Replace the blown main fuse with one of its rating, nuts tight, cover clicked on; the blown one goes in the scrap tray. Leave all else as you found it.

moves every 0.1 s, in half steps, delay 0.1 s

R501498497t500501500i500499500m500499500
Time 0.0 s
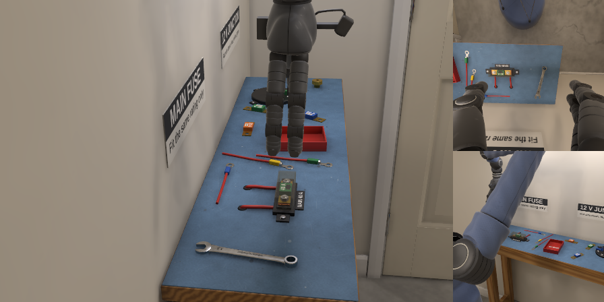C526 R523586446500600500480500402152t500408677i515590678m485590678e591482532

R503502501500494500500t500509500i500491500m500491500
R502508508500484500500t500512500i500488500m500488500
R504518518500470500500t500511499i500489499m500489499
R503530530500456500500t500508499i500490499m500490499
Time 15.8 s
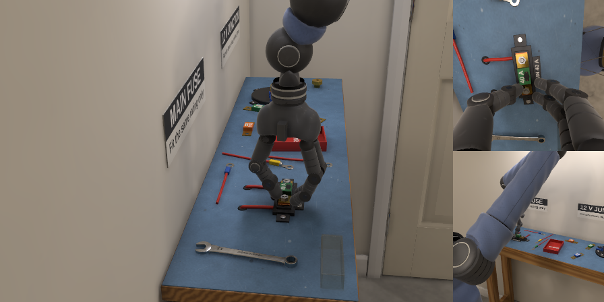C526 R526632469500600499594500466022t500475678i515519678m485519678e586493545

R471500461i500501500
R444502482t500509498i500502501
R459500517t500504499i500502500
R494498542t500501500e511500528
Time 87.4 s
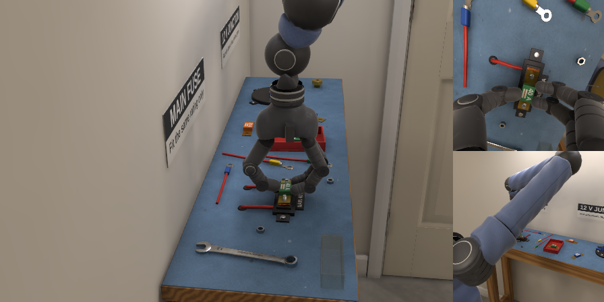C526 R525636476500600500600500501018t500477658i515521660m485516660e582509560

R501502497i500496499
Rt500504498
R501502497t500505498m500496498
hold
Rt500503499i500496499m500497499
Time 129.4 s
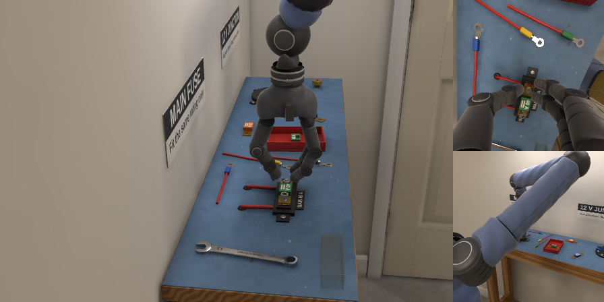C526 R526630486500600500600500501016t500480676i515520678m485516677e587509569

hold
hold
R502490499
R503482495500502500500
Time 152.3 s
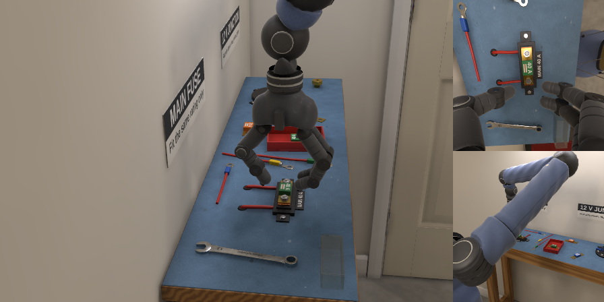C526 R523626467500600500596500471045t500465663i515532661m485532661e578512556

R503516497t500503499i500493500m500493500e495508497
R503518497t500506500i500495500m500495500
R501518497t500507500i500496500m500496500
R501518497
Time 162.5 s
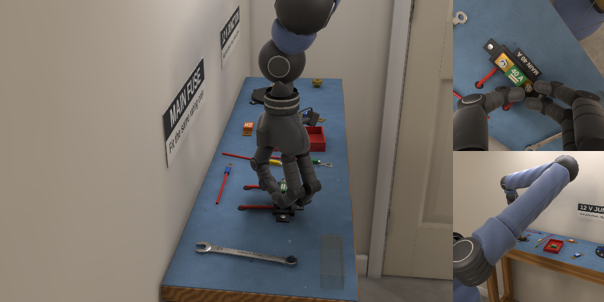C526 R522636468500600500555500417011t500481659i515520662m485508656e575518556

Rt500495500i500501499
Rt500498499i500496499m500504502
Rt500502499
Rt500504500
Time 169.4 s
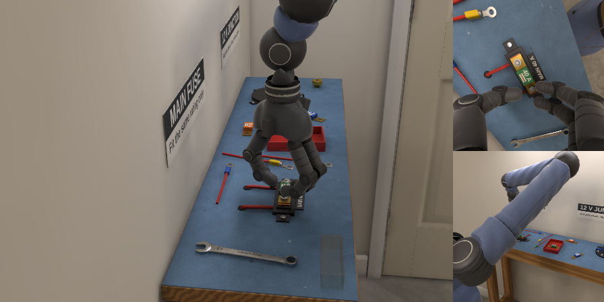C526 R522631471500600500579501439020t500478659i515521660m485520660e578513557

R506496525500438500500e515488514
R506498525500438500500e515486514
R505496523500438500500e514486512
R505496523500438500500e516486512
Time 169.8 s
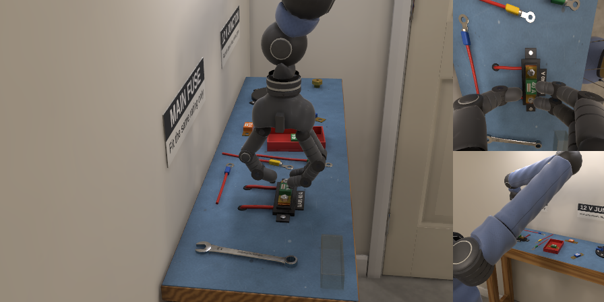C526 R523631477500600500598500482020t500478659i515521660m485520660e582509560

R505498523500438500500
R505498523501438502500
R505500523501438502500
R507506521500438500500
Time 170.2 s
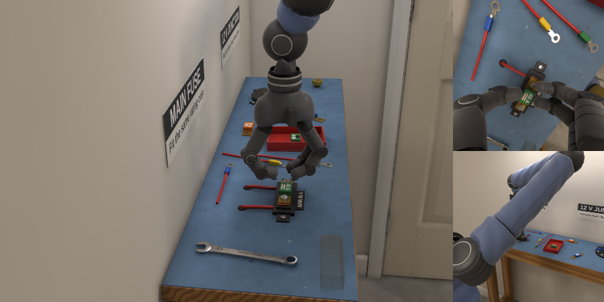C526 R524631482499600500596501528020t500478659i515521660m485520660e586505563

R505512515500444500500e508492504
R503516510500466500500
R503516501500488500500
R502512499
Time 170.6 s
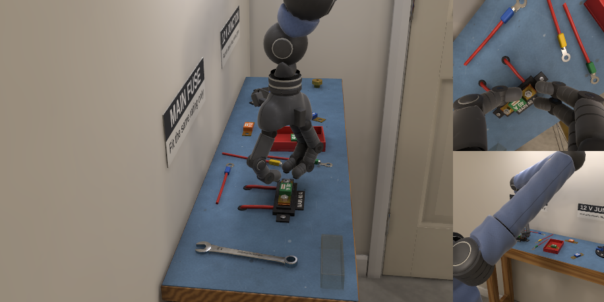C526 R525634485500600500582500558020t500478659i515521660m485520660e588503564

R501506497
hold
hold
hold
Rt500505500i500495500m500496500
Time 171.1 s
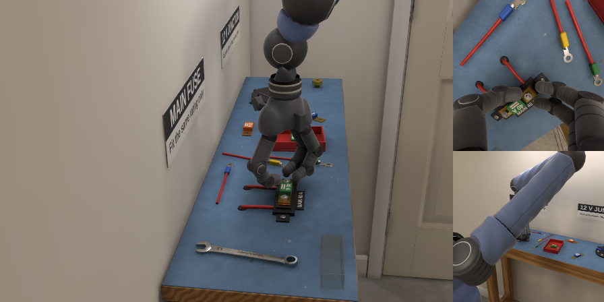C526 R525636485500600500582500558020t500478659i515521660m485520660e587504564

hold
Rt500505500i500495500m500496500
Rt500504500i500495500m500495500
Ri500495500
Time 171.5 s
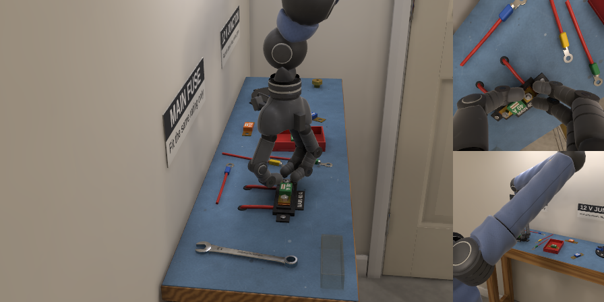C526 R525636485500600500582500558011t500482659i515516660m485516660e587504564

Rt500504500i500495500m500495500
Rt500504500i500495500m500500501
Rt500504500i500495500m500501500
R501500497t500503497i500498498m500497498
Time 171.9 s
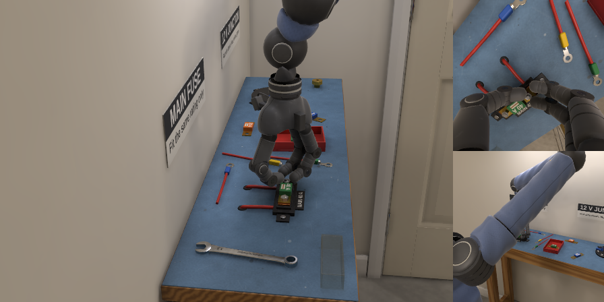C526 R525636485500600499582500557004t500485659i515510660m485514661e587504564

Rt500510493i500493495m500490495
Rt500516488i500489492m500484491
Rt500518487i500488493m500482490
R504498499500508500500t500520487m500480490
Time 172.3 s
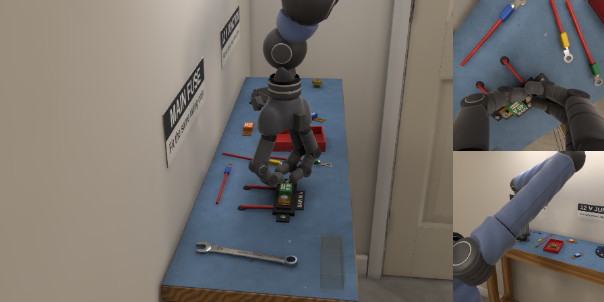C526 R524636485500600499582500557000t500486659i515503656m485514660e587505564

R504498499500522500500i500494497
R506500500502532499500t500520486i500494497m500479489
R506500500502538499500t500520485i500493496m500478488
R506500498500538500500i500493496
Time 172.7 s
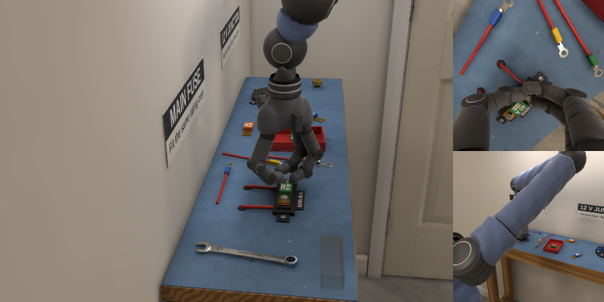C526 R525636486500600500590500543000t500487659i515499655m485514661e586506565

R506500498500538500500
R506500498500538500500e497510505
R506500498500538500500
R506500498502538499500
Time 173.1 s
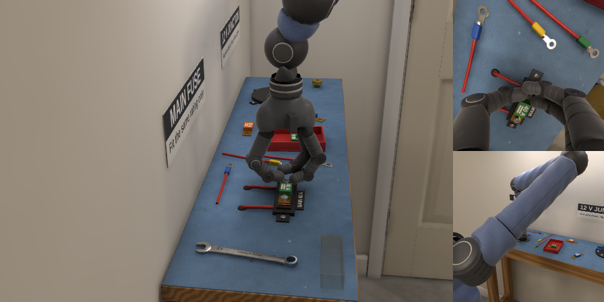C526 R525636486500600500599500516000t500487659i515499655m485514661e586508566

R505500496502538499500
R505500496500530500500
hold
hold
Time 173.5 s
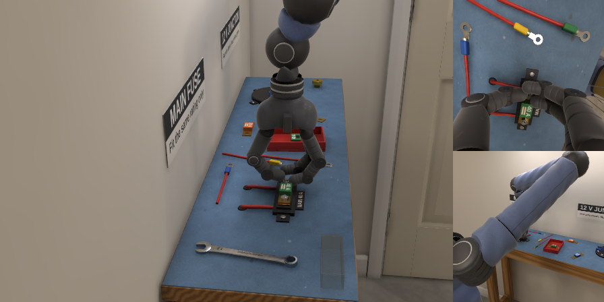C526 R526636486500600500600500493000t500487659i515499655m485515661e586510568

hold
Rt500511493i500497498m500488494
Rt500501500i500499500m500499500
Rt500498500i500501500m500501500
Rt500497500i500503500m500503500
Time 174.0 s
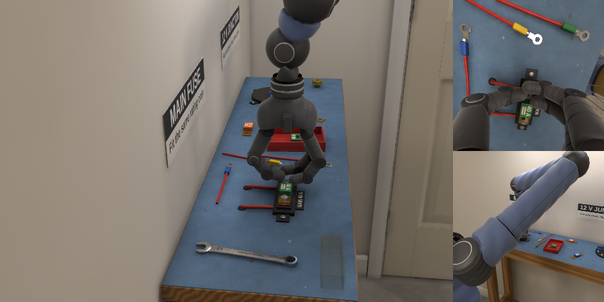C526 R526636486500600500600500493000t500486660i515499656m485514661e586510568

Rt500496500i500504500m500505500
Rt500493500i500514502m500509500
Ri500516503m500508499
Rt500495499i500514503m500504499
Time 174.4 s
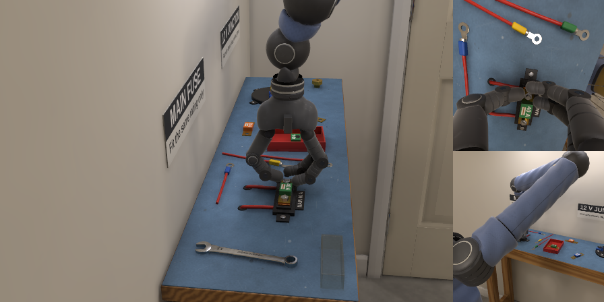C526 R526636486500600500600500492011t500481659i515508656m485521661e586510568

Rt500499499i500508502m500498499
Ri500504502m500496500
Rt500501500
hold
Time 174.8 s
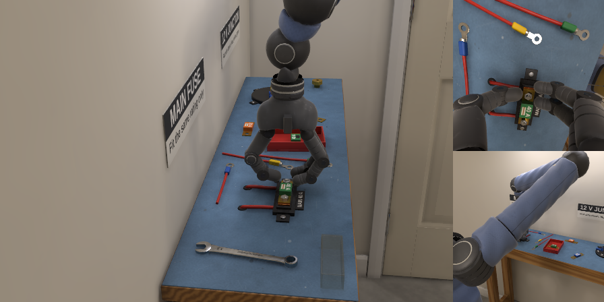C526 R526636486500600500600500492019t500478658i515519659m485521660e586510568

hold
R501492497t500498500i500503500m500502500
R501484497
R500472494500494500500i500502500
R498464486500484500500
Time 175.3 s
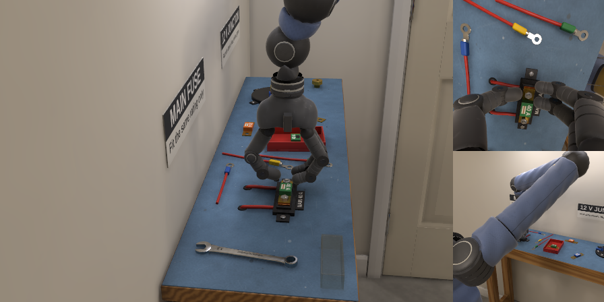C526 R526635486500600500600500492021t500477659i515521660m485521660e586509568

R490468461500468500500e492476463
R480478437501454502500e478478438
R471488417501444502500e468484420
R468496407500438500500e463490411
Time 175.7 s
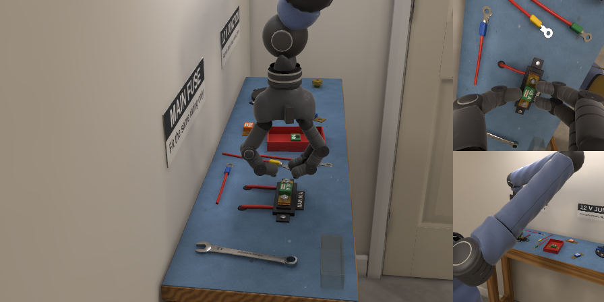C526 R523629478500600500599500514022t500477659i515521660m485522660e585504560

R465498402500434500500
R465498402501434502500
R467498401499434503500
R467498403499434503500
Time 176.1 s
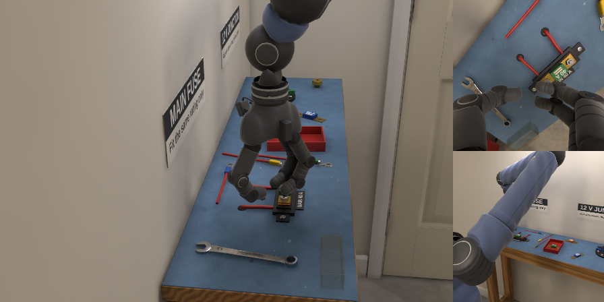C526 R515629458500600501581499559022t500477659i515521660m485522660e577502539

R469498409498438501500e482496405
R473498416498446501500e489496411
R480498437499458503500
R487500458499470503500
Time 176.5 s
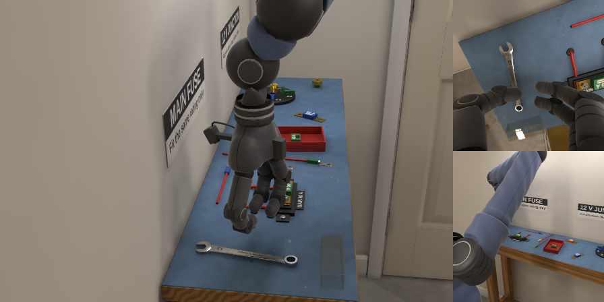C526 R508629439501600500547500588022t500477659i515521660m485522660e574500518

R493502477499482503500
R498504488498492501500
R500502494500498500500
hold
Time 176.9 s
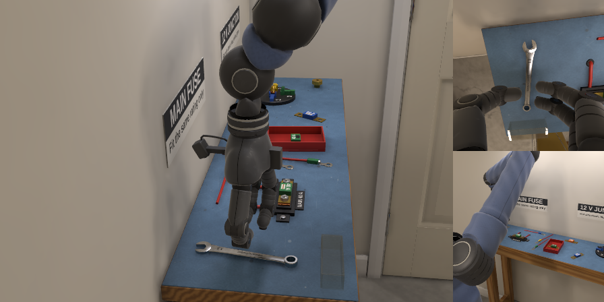C526 R506630433500600500532500595022t500477659i515521660m485522660e573500512

hold
hold
hold
R502508499
R502520499
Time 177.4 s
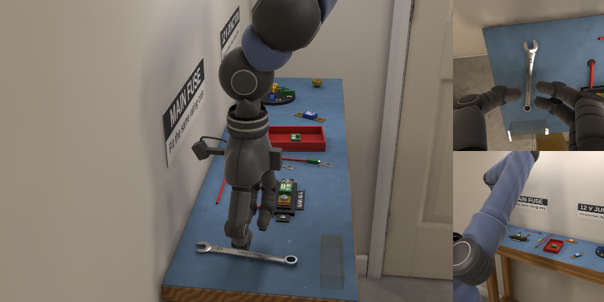C526 R506630433500600500532500595022t500477659i515521660m485522660e573500511

R499534498
R499542498
R501538497
R502526499
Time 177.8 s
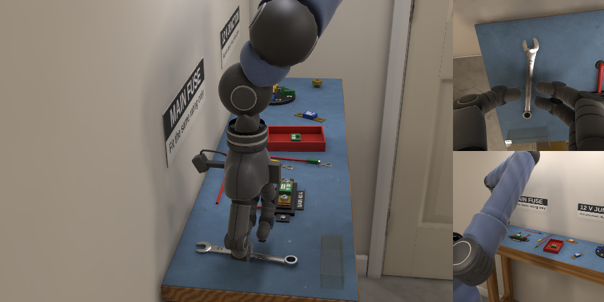C526 R506637433500600500532500595022t500477659i515521660m485522660e570504511

R502516499
R501508497
R501502497
hold
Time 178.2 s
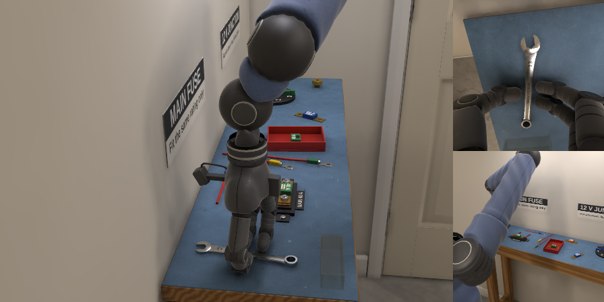C526 R506641433500600500532500595022t500477658i515521660m485522660e569507511

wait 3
Rt500506500i500496500m500495500
hold
Ri500495500
Rt500503500i500496500m500495500
